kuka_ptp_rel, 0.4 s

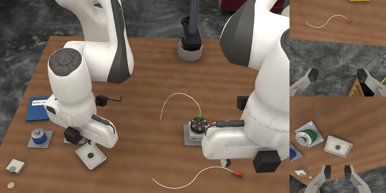R joints 19 9 -19 152 8 20 22, 483 -375 96, 0 0 -100, 50 87 0, 27. L joints 26 32 6 84 -4 64 34, 663 -9 259, 0 0 -100, 0 100 0, 80. Camera 945 -228 755, -68 3 -73, 4 100 0

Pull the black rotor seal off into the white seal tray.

END
